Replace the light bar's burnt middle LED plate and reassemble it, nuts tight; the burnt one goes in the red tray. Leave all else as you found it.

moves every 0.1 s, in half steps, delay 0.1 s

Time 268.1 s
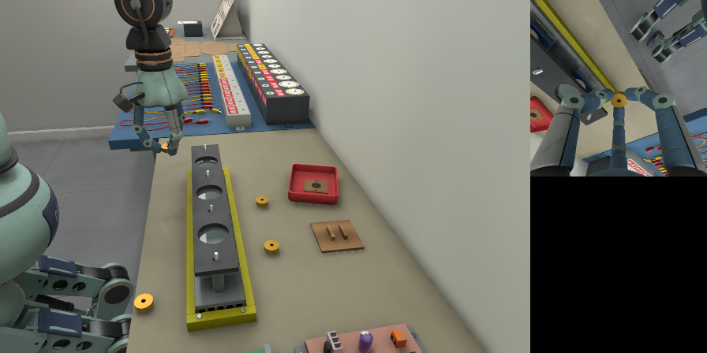C532 R457575405500600501435500576019t500483646i516509646m485509646e397449402

R565488521500466500500
R546498515500464500500
R527500509500460500500
R511500503499440498500
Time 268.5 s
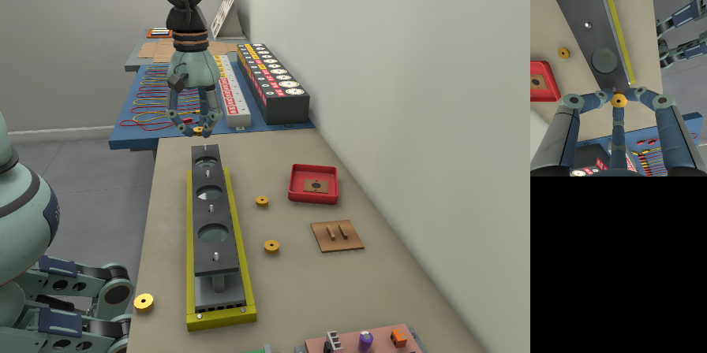C532 R469572409499600500417499556019t500483646i516509646m485508646e404452403

R503500501499422498500
R500500500500444500500
hold
hold
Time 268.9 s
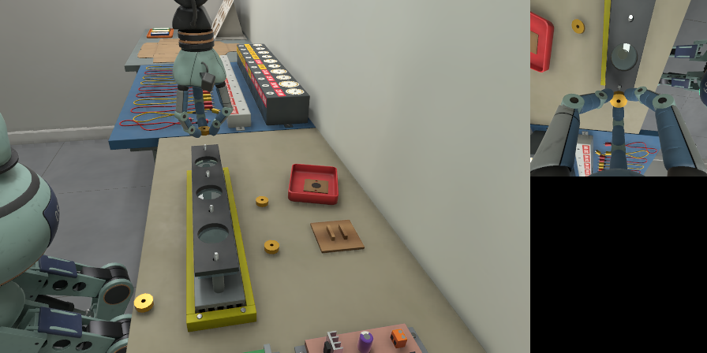C532 R470572410500600500401499517019t500483646i516509646m485508646e405452403

hold
hold
R499512498
R500522496499500498500
R501528497
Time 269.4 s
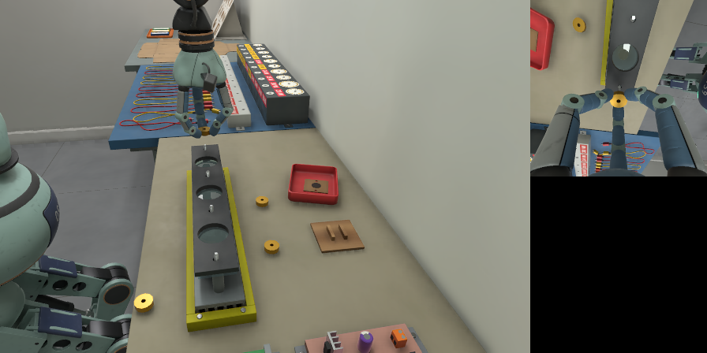C532 R470574409500600500402500517019t500483646i516509646m485508646e406453404

R499526498
R500518500
R500510500
R500508500
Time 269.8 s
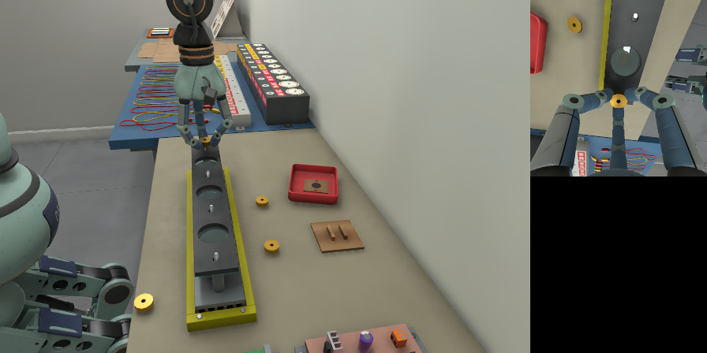C532 R470578409500600500401500517019t500483646i516509646m485508646e408454404

hold
Ri486491492
hold
hold
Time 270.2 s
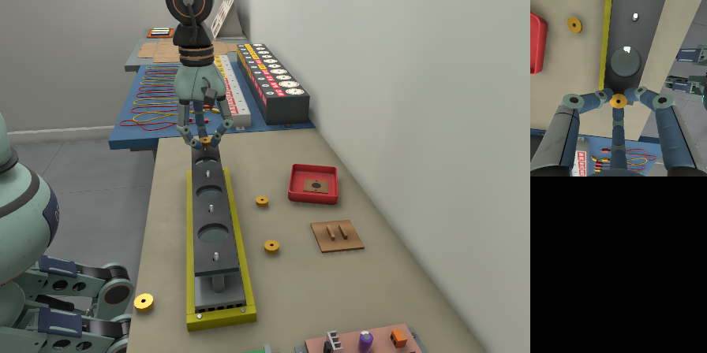C532 R470578409500600500401500517019t500483646i515509645m485508645e408454404

R500494500
R500482500
R500474500
R500472500
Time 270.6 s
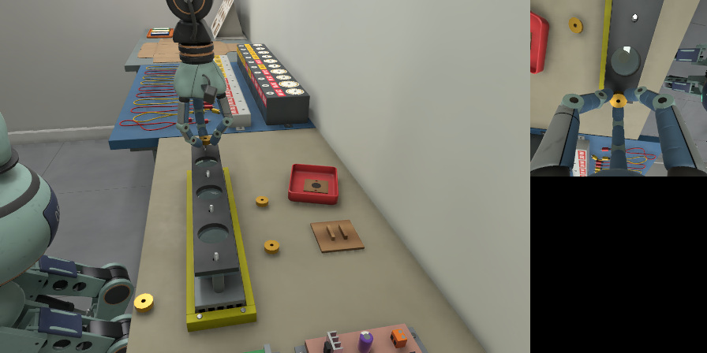C532 R470576409500600500402500517019t500483646i515509645m485508646e406453404

R500482500
R500494500
hold
hold
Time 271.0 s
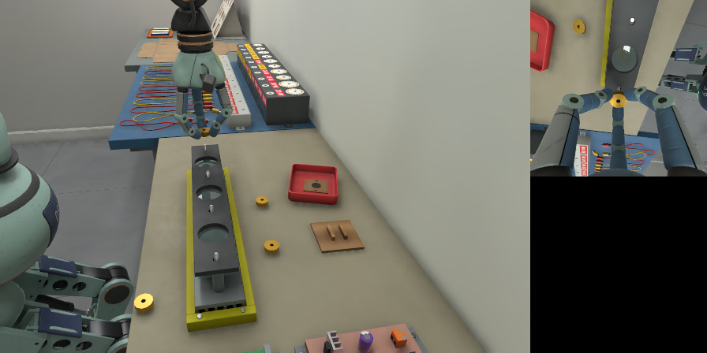C532 R470573409500600500402500517019t500483646i515509645m485508646e405452403

Rt500514494i487491493
hold
hold
R499512503
R499522503501500502500
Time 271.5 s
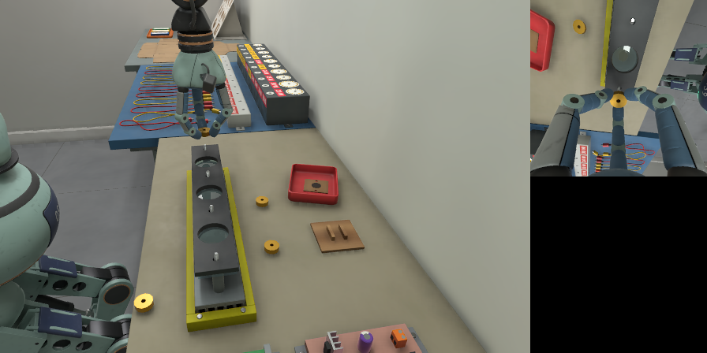C532 R470573409500600500402500517019t500483647i516509646m485508646e405452403

R498526501
R500526500
R500520500
R500512500
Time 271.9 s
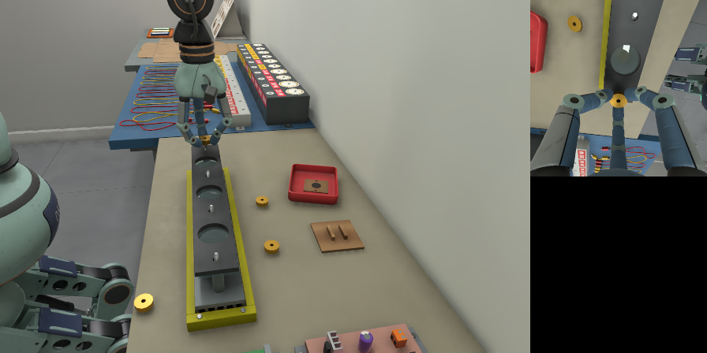C532 R470579409499600500402499517019t500483647i516509646m485508646e409454404

R500504500
hold
hold
R500502500500546500500
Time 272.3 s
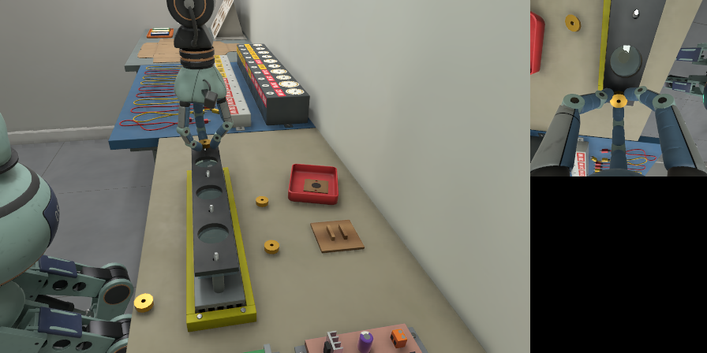C532 R470579409500600500402500517019t500483646i516509646m485508646e409454404

R500502500502592499500
R500502500502608499500
R500502500501610502500
R498502501501610502500
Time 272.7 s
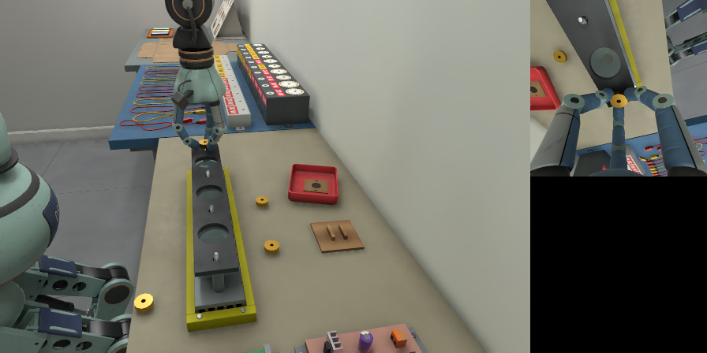C532 R470579409500600500439500579019t500483646i516509646m485509646e409454404

R498502501500612500500
R498502501502612499500
R498502501503614501500
R501502502503610501500
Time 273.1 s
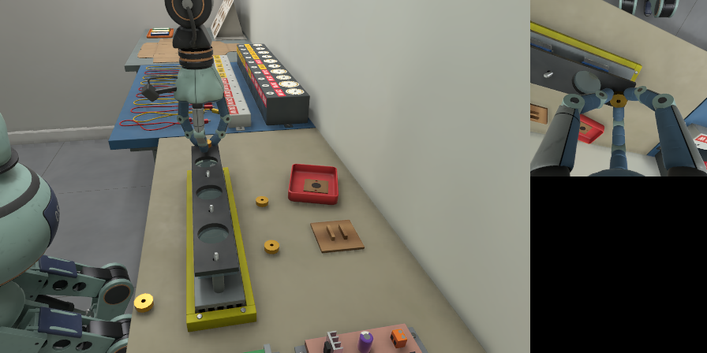C532 R469579409501600500518499598019t500483646i516508646m485509646e409454404

R501502502501612502500
R499502503500610500500
R499502503502612499500
R501502502502610499500
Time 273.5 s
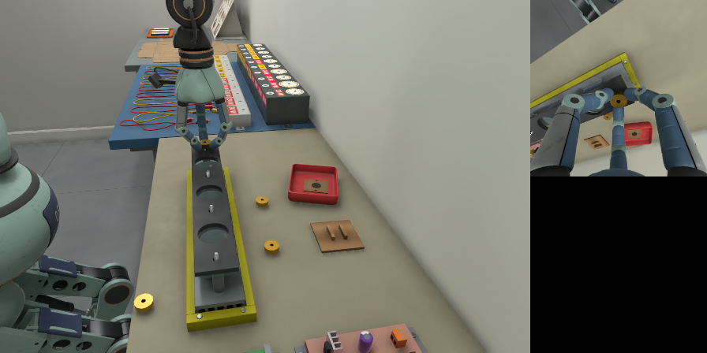C532 R469579409501600500585499553019t500483646i516508646m484508646e409454404

R501502502502612499500
R501502502502612499500
R501502502503612501500
R501502502503612501500
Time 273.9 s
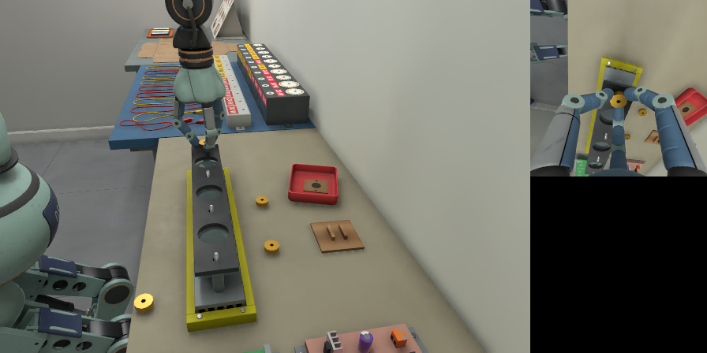C532 R469579409501600500598499482019t500483646i516509646m484509646e409454404

R501502502502612499500
R501502502500612500500
R500502500500612500500
R500502500502610499500
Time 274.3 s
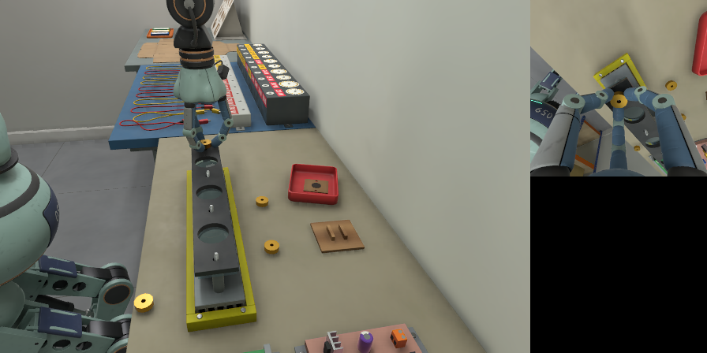C532 R470579409500600500544500410019t500484646i516509646m485509646e409454404

R500502500502612499500
R500502500500612500500
R500502500500612500500t500513493i486491492m513489493
R500502500502612499500
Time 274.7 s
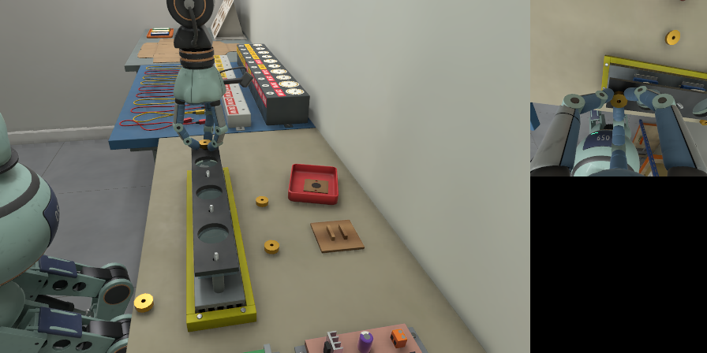C532 R470580409500600500463500407019t500484646i516509646m485509646e409454404

R500502500502612499500t500510495i489493495m510492495
R500502500501612502500t500503499i496498499m504497499
R500502500501606502500t500499500i501501500m499501500
R500502500500564500500t500497500i503501500m497502500
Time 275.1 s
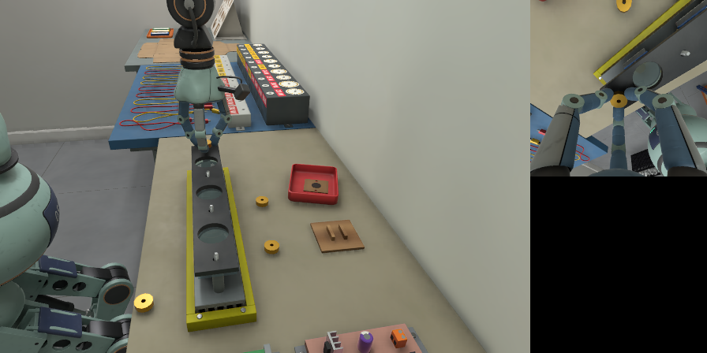C532 R470579409500600500407500464021t500482646i517509646m484509647e409454404

R500502500500524500500t500495500i504502500m496502500
Rt500493500i505503500m494503500
R500500500500500500500t500495500i503502500m496502500
Rm498501500
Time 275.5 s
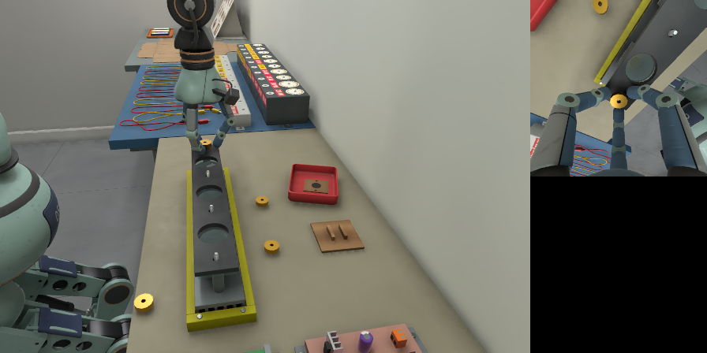C532 R470580409500600500404500474033t500476646i521512646m479512646e410454404

hold
R500500500500492500500
R500500500500450500500
R500500500499406498500
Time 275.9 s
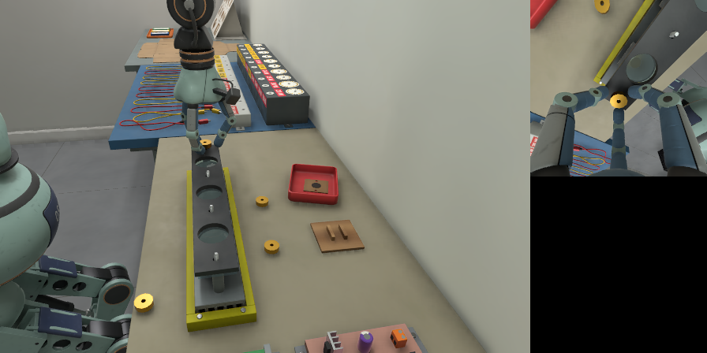C532 R469580409500600500409500458034t500475646i522512646m479512646e410454404

R500500500499388498500
R500500500498384501500
R500500500498382501500
R500500500500382500500
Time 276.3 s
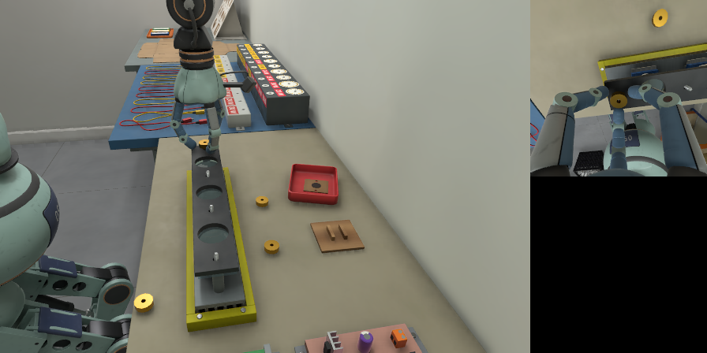C532 R469580409500600500463500407034t500475646i522512646m479512646e409454404

R500498500500382500500
R500498500500382500500
R500500500500382500500
R500500500497384499500
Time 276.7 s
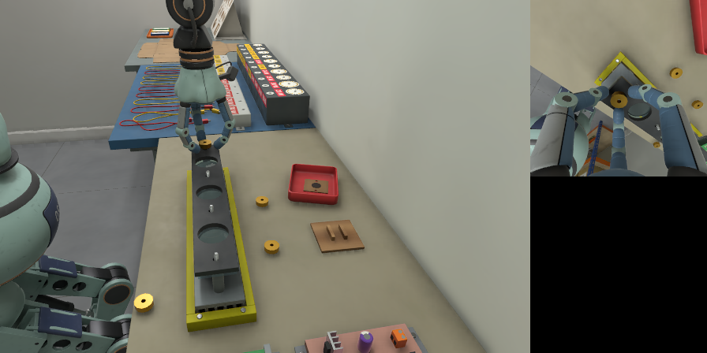C532 R469580409500600500558500419034t500475646i522512646m479512646e409454404

R500500500497382499500
R500500500500382500500
R502500499500380500500
R502500499498382501500
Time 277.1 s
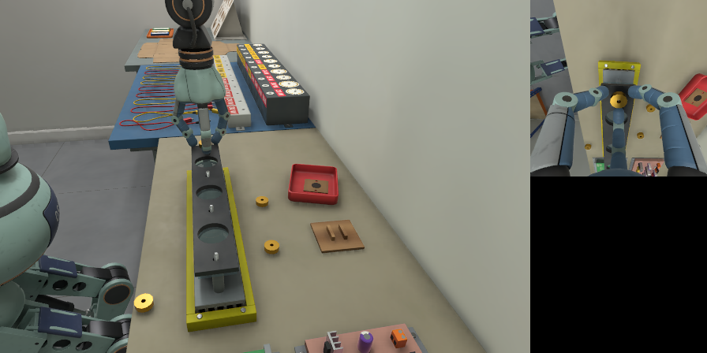C532 R470580409501600500600499495034t500475646i522512646m479512646e409454404

R500500500498384501500
R498500501498382501500
R500500500500382500500
R500500500500382500500
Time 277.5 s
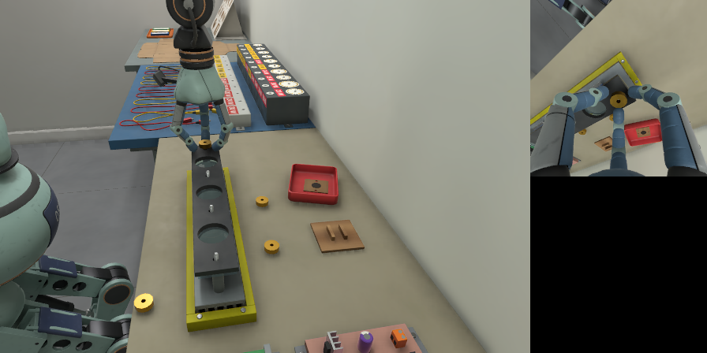C532 R470580409500600501567500574034t500475646i522512646m479512646e409454404

R500500500497384499500
R500498500497380499500
R500498500498380501500
R500500500500382500500
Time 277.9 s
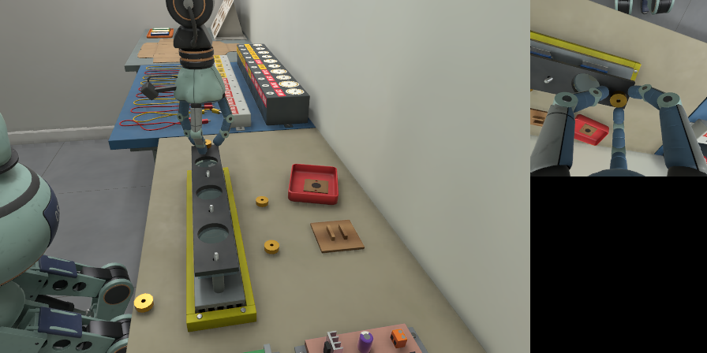C532 R470579409500600500484500599034t500475646i522512646m479512646e409454404

R500500500500382500500
R500500500498382501500t500505500i496498500m504498500
R500500500497384499500
R500500500499392498500m504498500
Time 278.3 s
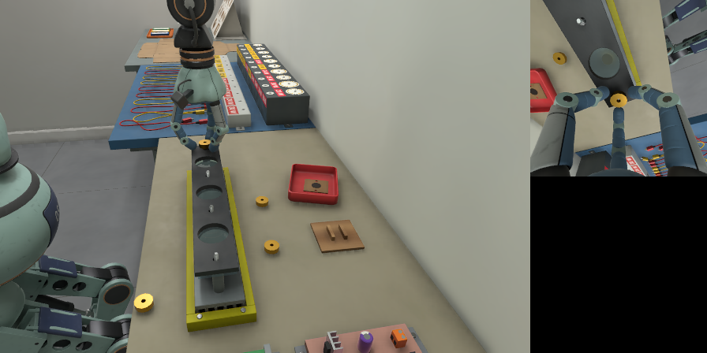C532 R470579409500600500414500550028t500479646i519511646m481511646e409454404

R498500501500430500500t500505500i496498500m504498500
R500500500500482500500i496498500m504498500
R500500500500546500500t500499500i496498500m504497500
R500500500500594500500t500501500i499500500m500499500
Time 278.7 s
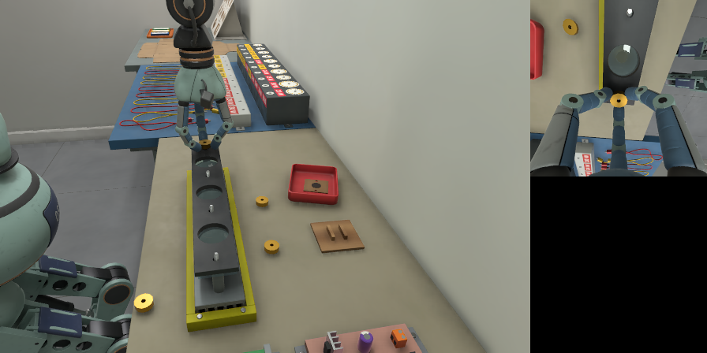C532 R470579409500600500407500536022t500481647i517509647m484510647e409454404

R500500500503614501500t500507497i492496496m507495496
R500500500502616499500t500513495i485493492m514491492
R500500500500618500500t500516492i480490488m519489488
R501500502500620500500i481490489
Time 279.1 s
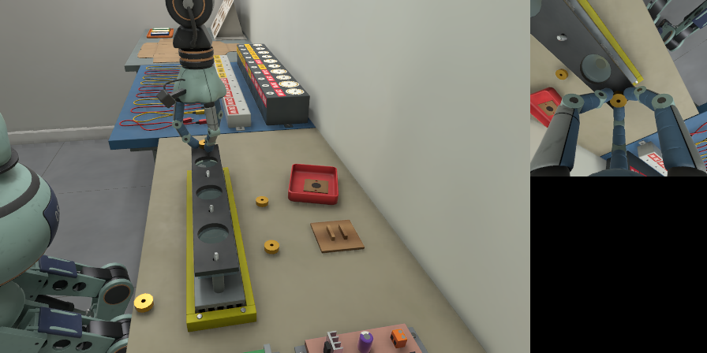C532 R469579409500600500468500595019t500483646i515508646m485509646e409454404

R501500502503618501500i482491490
R500498500502620499500t500514493m517488489
R500498500502620499500i481493490
R501500502502618499500
